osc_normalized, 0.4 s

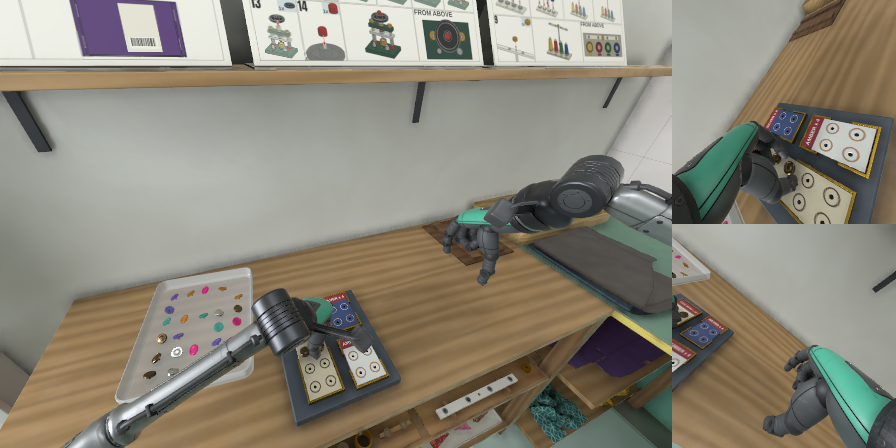R 491 -288 201, 0 -1 -100, 97 26 0, 49, tips 15 3 125, 15 91 125, 6 43 74, -10 40 66, -22 39 60. L 455 -16 44, 0 0 -100, -94 34 0, 14, tips 15 -26 124, 16 -67 125, 6 -43 73, -10 -40 65, -22 -39 59. Base. Head -6 26. Camera 145 -10 521, 83 -9 -54, -10 -99 1

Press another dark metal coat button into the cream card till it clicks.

[0.000, 0.000, 0.000, 0.000, 0.000, 0.000, -0.03, 0.000, 0.000, 0.000, 0.000, 0.000, 0.000, 0.000, 0.000, 0.000, 0.000, 0.000, 0.000, 0.000, 0.000, 0.000, -0.038, 0.017, 0.060, 0.020, 0.054, 0.000, 0.62, 0.000, 0.011, 0.000, -0.006, -0.017, 0.006, 0.000, 0.000, 0.000, 0.000, 0.000, 0.000, 0.000, 0.000, 0.000, 0.000, 0.000, 0.000, 0.000, 0.000]
